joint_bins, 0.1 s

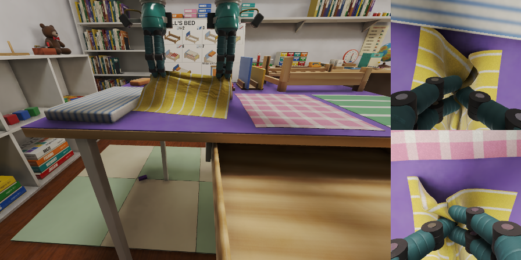R joints 115 29 -62 48 82 -99 -136, 645 -47 871, -2 0 -100, -100 1 2, 0, tips 0 -9 146, 12 1 147, -12 -1 145. L joints 111 41 -63 58 -95 99 42, 646 127 873, -2 0 -100, 100 1 -2, 0, tips 0 9 145, 12 -2 146, -12 -2 146. Torso joints 368. Base. Head 3 26. Camera 185 5 922, 90 5 -43, 5 -100 0

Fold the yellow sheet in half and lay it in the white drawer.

131 128 129 126 128 125 127 0 128 128 128 128 128 128 128 128 128 131 128 128 126 129 130 127 0 128 128 128 128 128 128 128 128 128 128 128 128 128 128 128
